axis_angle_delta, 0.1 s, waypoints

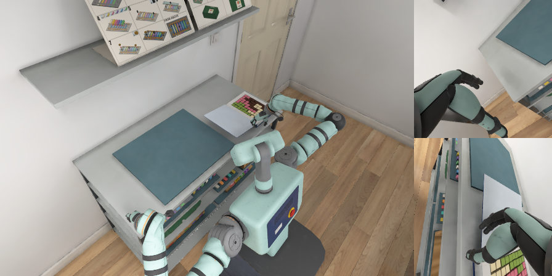R 388 -443 77, -2 -23 -97, 71 68 -18, 44, tips 13 11 104, 18 68 105, 3 67 105. L 338 419 197, 0 0 -100, -100 -10 0, 81, tips 13 10 103, 18 -89 104, 3 -90 105. Base. Camera -95 571 1134, 44 -51 -74, -73 -68 3

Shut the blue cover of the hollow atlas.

right position: 0.1 1.4 0.0; rotation: -0.27 0.00 0.96 9.4; gripper: 4.4; thumb: 0.0 -0.1 0.0; index: 0.0 0.0 0.0; middle: 0.0 0.0 0.0
left position: -0.1 0.0 0.0; rotation: -0.38 0.21 -0.90 0.6
base: 0.0 0.0 0.0
